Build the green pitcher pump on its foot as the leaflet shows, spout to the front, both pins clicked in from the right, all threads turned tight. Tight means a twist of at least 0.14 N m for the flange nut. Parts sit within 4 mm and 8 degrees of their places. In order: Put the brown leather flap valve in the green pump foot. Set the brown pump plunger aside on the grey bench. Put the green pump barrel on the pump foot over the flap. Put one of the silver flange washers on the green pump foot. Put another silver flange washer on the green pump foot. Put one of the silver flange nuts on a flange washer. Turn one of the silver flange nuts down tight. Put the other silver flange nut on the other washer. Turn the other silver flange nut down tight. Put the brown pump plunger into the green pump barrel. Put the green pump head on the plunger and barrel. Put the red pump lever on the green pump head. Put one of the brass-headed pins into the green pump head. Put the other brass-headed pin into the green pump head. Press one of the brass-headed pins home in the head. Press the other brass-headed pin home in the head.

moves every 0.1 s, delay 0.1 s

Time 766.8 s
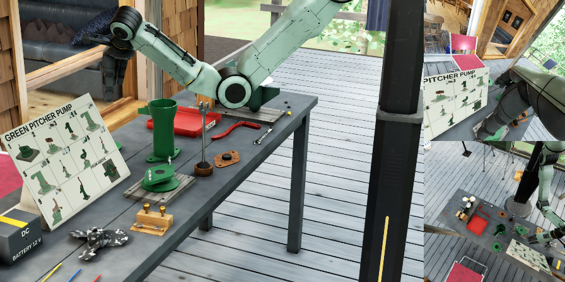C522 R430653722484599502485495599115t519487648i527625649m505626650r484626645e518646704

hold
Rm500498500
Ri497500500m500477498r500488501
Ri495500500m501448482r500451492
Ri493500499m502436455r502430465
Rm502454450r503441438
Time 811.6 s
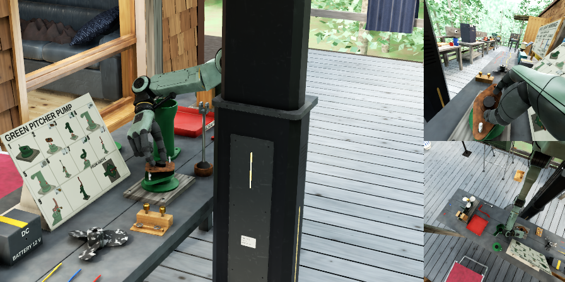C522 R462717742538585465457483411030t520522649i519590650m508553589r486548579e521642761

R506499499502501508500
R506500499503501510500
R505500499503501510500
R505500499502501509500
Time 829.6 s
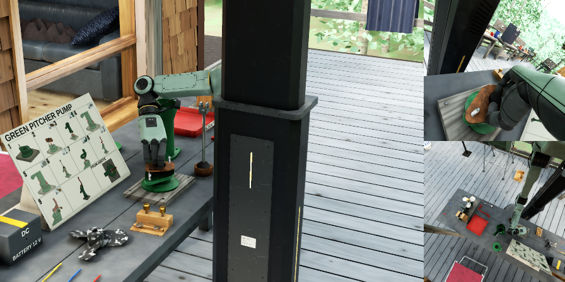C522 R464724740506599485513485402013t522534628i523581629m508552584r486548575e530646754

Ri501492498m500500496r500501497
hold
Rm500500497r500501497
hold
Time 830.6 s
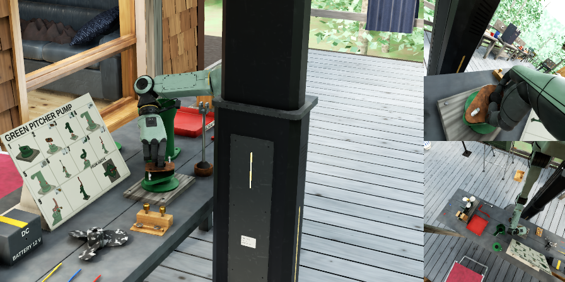C522 R464724740506599485513485402014t522534628i523581630m508554576r486552568e530646754

R499498499503500496500
R498497499504500496500
R498496499505500497500
R499496499505500498500
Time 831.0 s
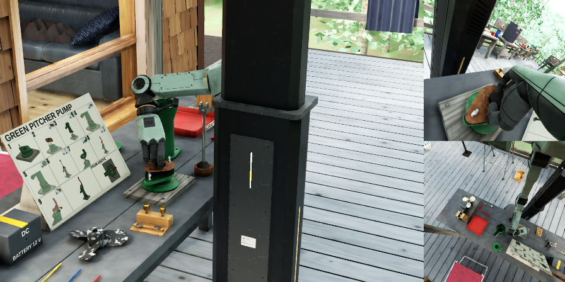C522 R464723740511599490513489401014t523534629i523580630m508554576r486552568e528645754

R500496498505500498500
R500497499505500497500
R500498499505500497500
R499499499505500498500
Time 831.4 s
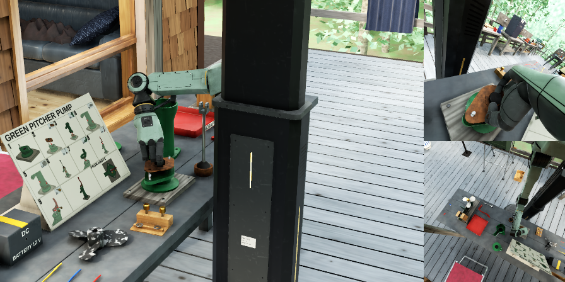C522 R464722740514599497512495401014t523534629i523580630m508554576r486552568e527645753

R499500499504500498500
R500500499503500499500
hold
R499500500
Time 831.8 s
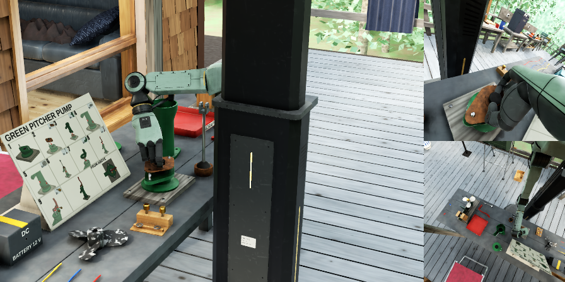C522 R464721740517599503512501401014t523534629i523580630m508554576r486552568e527645752

hold
hold
hold
hold
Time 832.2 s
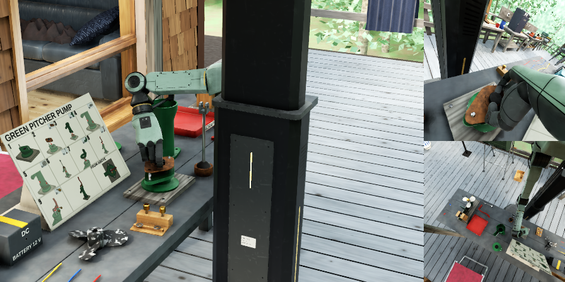C522 R464721740517599503513501401014t523534629i523580630m508554576r486552568e527645752

hold
R499500500500500499500
R499500500500500498500
R500500500500500497500
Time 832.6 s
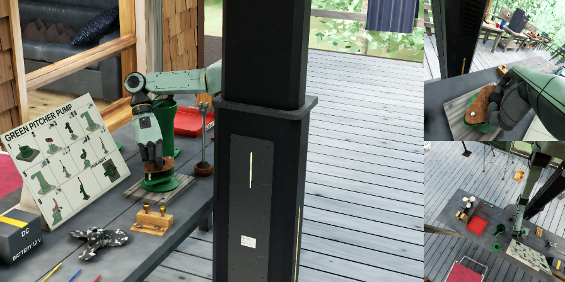C522 R463722740517598503513501401014t523534629i523580630m508554576r486552568e527645752

R500500500500500497500
R499500500500501497500
R500500500501501497500
R500500500501500497500
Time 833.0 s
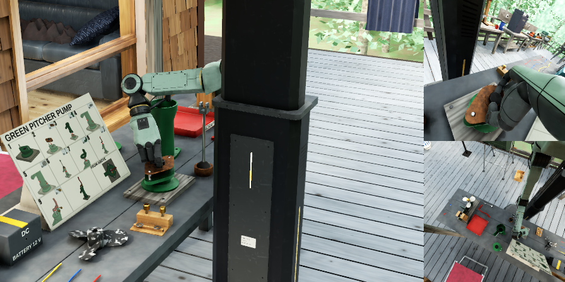C522 R463722740522597503512500401014t523534629i523580630m508554576r486552568e524644752

R500501500501500497500
R500501500502500498500
R500501500502500499500
R500500500502500499500
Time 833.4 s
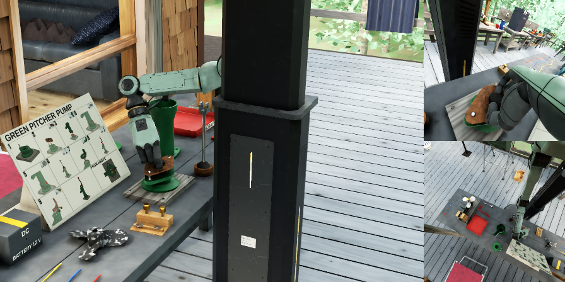C522 R464722740526596506512503401014t522534629i523580630m508554576r486552568e521643752

hold
hold
hold
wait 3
R500501500499500501500
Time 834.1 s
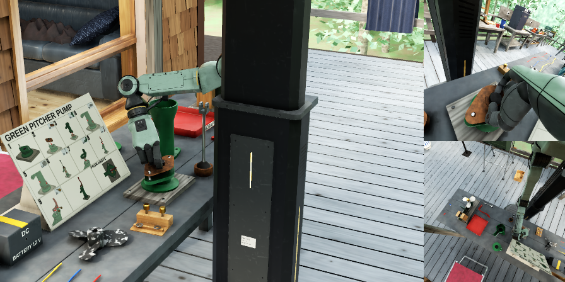C522 R464722740526596507512504401014t522534629i523580630m508554576r486552568e521643752

R501503500499500502500
R501505500499500503500
R500505500
R500505500
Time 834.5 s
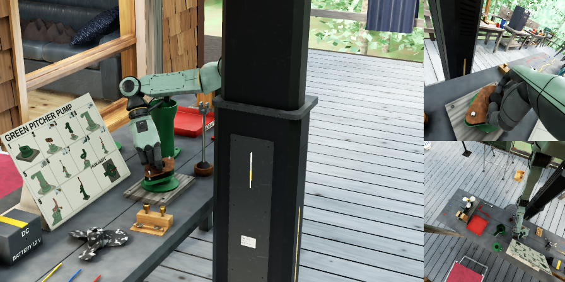C522 R464724740523597505512502401014t522534629i523580630m508554576r486552568e522643752

R500505500
R500505500
R500504500
R500503500
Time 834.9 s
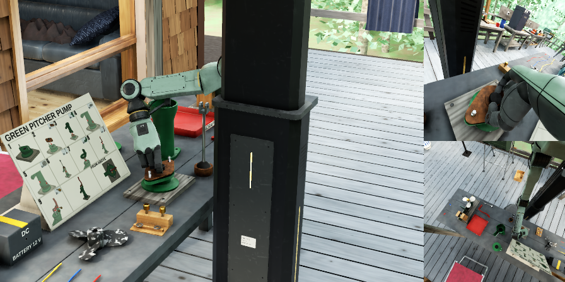C522 R464726740523597505512502401014t522534629i523580630m508554576r486552568e522643752

R500502500
hold
hold
Rt500506497i501494497
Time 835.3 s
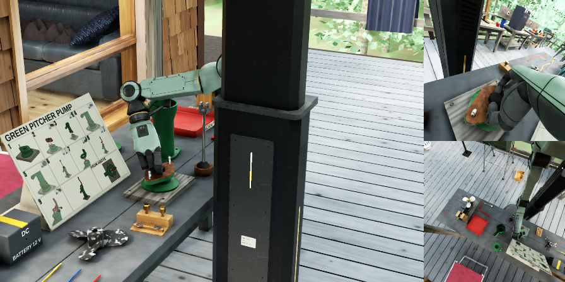C522 R464727740523597505512502401014t522534629i523580630m508554576r486552568e521643752

Rt500503499i500497499
Rt500499500i500500501
Ri500501500
Rt500499500i500501500
Ri500501500
Rt500498500i499502500
Rt500493502i499506500m500499503r500499502
Rt500492500i499508500m500498508r500498506
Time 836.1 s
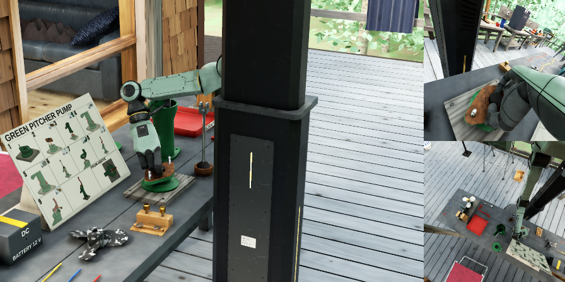C522 R464727740523597505512502401018t522531629i523583630m508554576r486552568e521643752

Rt500495501i499507500m500498509r500499506
Rt500498499m500499508r500499507
Rm500500506r500499506
Rr500498505
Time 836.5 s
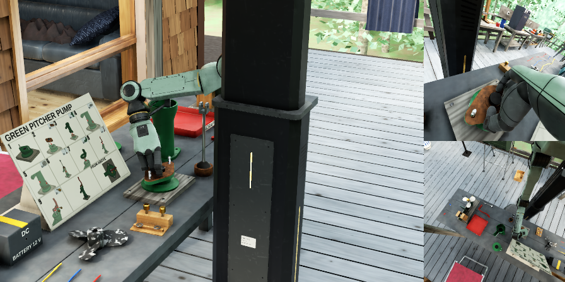C522 R464727740523597505512502401027t522525629i522590630m508552586r486550576e521643752

hold
hold
R500489500i500499500
R500477500
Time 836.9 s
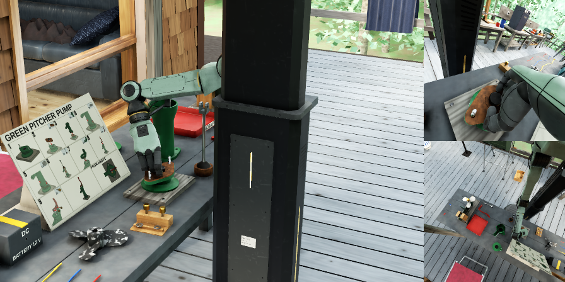C522 R464727740523597505512502401027t522525629i522590630m508552589r486548579e521643752

R501469500i500498500
R501466500i500498500
R500468500m500500501
R500474501
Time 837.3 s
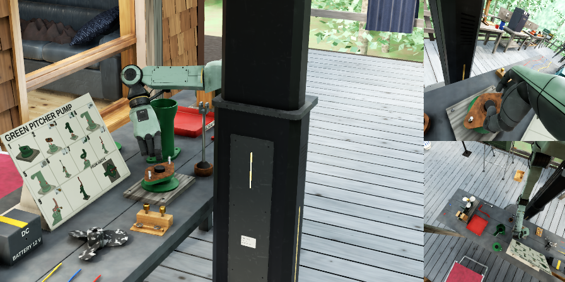C522 R464713740522597505512503401026t522525629i522588630m508552589r486548579e525645752

R500485500
R500495500
hold
hold
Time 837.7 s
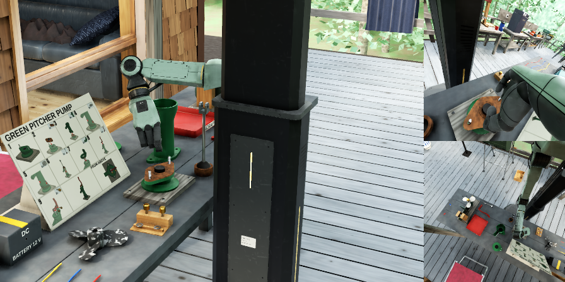C522 R464707740523597505512503401026t522525629i522588630m508552590r486548579e526645751

Rt500500501i500501502
Rt501495509i500509512m499501513r500499506
Rt500481518i501523519m498514537r499503531
Rt502470517i503530515m497548554r497534560
Rt498470509i505522507m498563545r497566557
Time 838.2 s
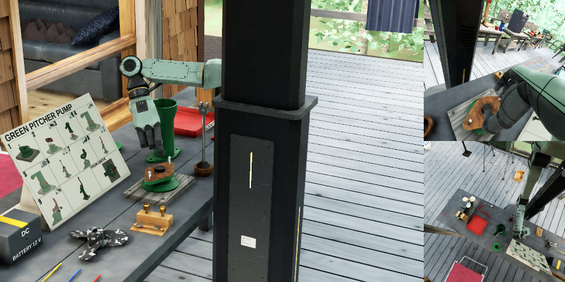C522 R464707740523597505512502401050t523513643i522606647m507558617r486547601e526645751

Rm499551520r499566532
Rt497493499i503506499m500530503r500541506
Rt498497499m500514499r500520498
Rr500511498
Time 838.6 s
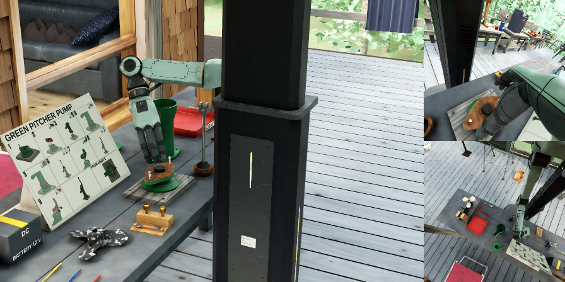C522 R464707740523597505512502401114t520489648i527624650m505621650r484618647e526645751

hold
Rm501501500r500501500
Ri501500500r500480501
Ri502500500m502500500r501441486
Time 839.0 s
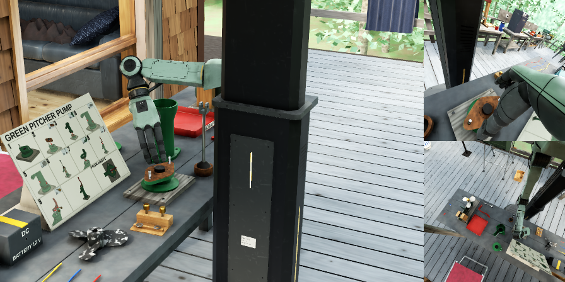C522 R464707740523597505512502401115t519487647i528626649m505625650r484625645e526645751

Ri503500500m502500500r502429456
Rm502500500r502449438
Rr502480455
hold
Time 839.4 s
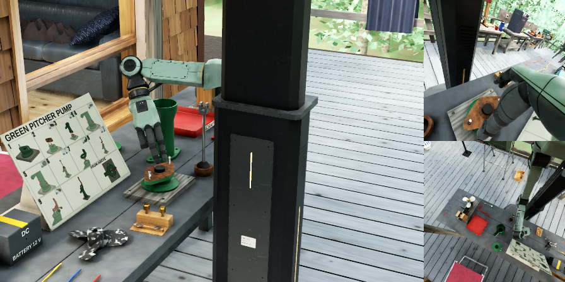C522 R464707740523597505512502401115t519486647i531625649m508625650r486549593e526645751

Rr501500493
Rr500501495
hold
hold
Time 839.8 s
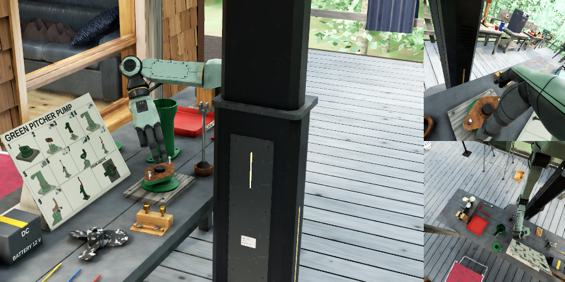C522 R464707740523597505512502401115t519487647i531625649m508625650r487548581e526645751

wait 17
R493491502499505499500t500506501i500496501m500498500
R487481504498510498500t500509501i500492501m500495500
R487478508497514497500t500511501i500490501m500492500
R491478511497517496500t500511500i500490500m500490500
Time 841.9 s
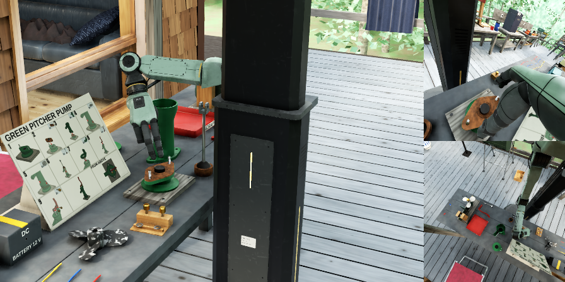C522 R461703740525597502504501400110t520492648i531621650m508623650r486548580e524644753

R496479513497517495500t500511500i500490500m500489500
R499480514496517495500t500511500i500490500m500489500
R501482514496517495500t500511500i500490500m500489500
R503483515496517495500t500511500i500489500m500489500
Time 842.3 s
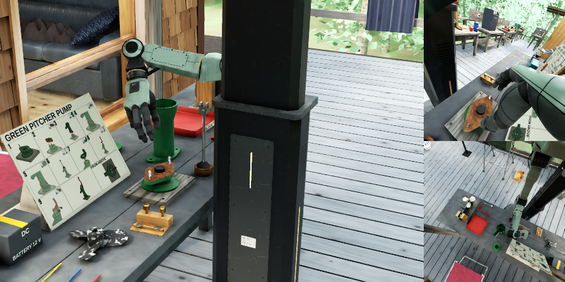C522 R458693745530595490478496403083t520506649i531607650m508610650r486548580e525644756

R505484515496517495500t500511500i500490500m500489500
R506484516496517495500t500509500i500490500m500489500
R508484516496517495500t500502500i500496500m500495500
R510484515495516495500t500502500i500496500m500495500
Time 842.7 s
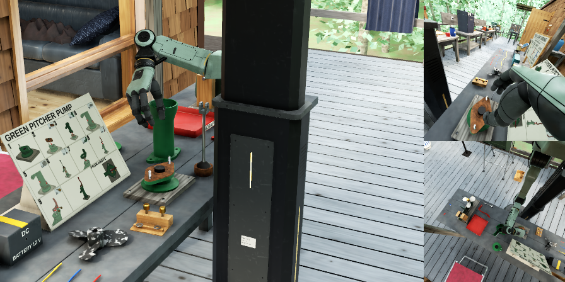C522 R460686752533591475452493412056t520519649i531594650m508596650r486548580e530645759

R511485515494516496500t500499500m500499500
R511486515494516496500t500506499i500495499m500497499r500500498
R512486515494516495500t500501500i500500499m501499500r500500499
R513486515494516495500t500504500i500499500m500498500
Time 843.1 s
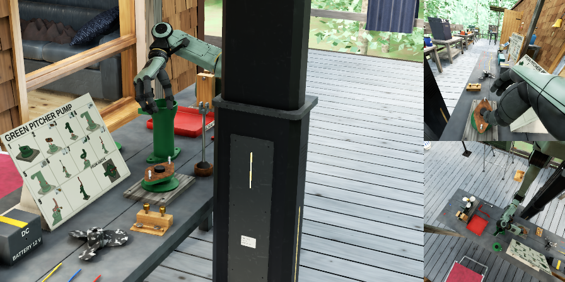C522 R465678759529586457429490431048t520522648i530589650m508591649r486548579e538647760

R514487515494516495500t500499501i500502501m500500501r500500501
R515488515493516495500t500499500i500501500
R516488515493516496500i500501500
R516489515493515496500
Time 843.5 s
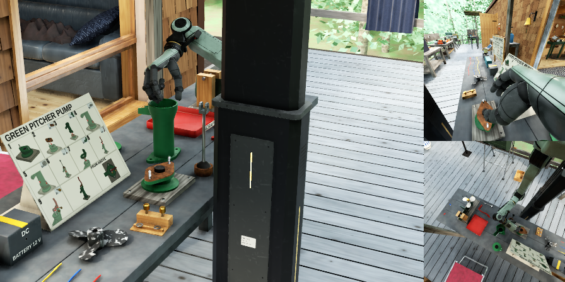C522 R470672764523579444414489450049t520522649i531590650m508591650r486548579e544649760

R517490515492515496500
R518492514491515496500
R518493514491515496500
R519494514492515497500
